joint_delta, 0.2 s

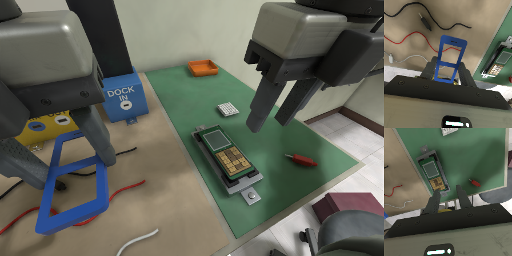R joints 105 48 -55 133 -52 111 -88, 246 -166 105, 6 5 -100, 6 -100 -5, 39. L joints 147 31 -101 125 -38 82 -85, 235 73 106, 0 0 -100, 17 -99 0, 51. Torso joints 227. Base. Head -15 44. Camera 119 -21 242, 69 -18 -70, -26 -97 0

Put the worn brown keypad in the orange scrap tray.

R544436423477507470472500 L506528498514502515493485 B500500500
